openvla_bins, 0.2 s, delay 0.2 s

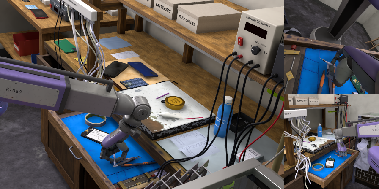R -97 245 1450, 10 91 40, -99 10 4, 0, tips 18 38 104, 19 56 103, 7 33 70, -8 29 64, -17 31 57. Camera 934, 10 -87 -48

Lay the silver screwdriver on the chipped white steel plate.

132 102 120 129 140 132 0 128 128 128 128 128 128 128 128 128 128 128 128 128 128 128
